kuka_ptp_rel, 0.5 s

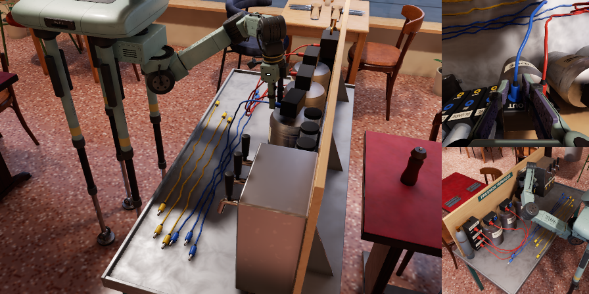R joints -32 118 73 86 -112 -107 -51, 713 -145 266, 10 5 -99, 17 98 6, 25. Torso joints 570. Base. Camera 877 -1232 922, -24 75 -62, 95 30 0

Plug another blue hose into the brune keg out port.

PTP_REL {A1 -8.24, A2 3.34, A3 -7.37, A4 6.58, A5 -6.31, A6 -3.10, A7 -8.48}
